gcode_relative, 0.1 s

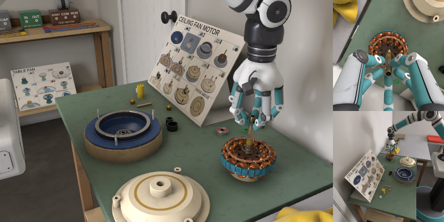R 655 -137 147, 0 1 -100, 27 96 0, 26, tips 0 -25 143, 18 -6 142, 11 15 142, -11 15 142, -18 -6 142. Base. Camera 197 -640 511, 38 80 -46, 90 -43 -1

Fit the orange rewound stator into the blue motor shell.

G91 G1 X0.0 Y0.4 Z-8.4 A-0.2 B-0.2 C0.0 S45.9
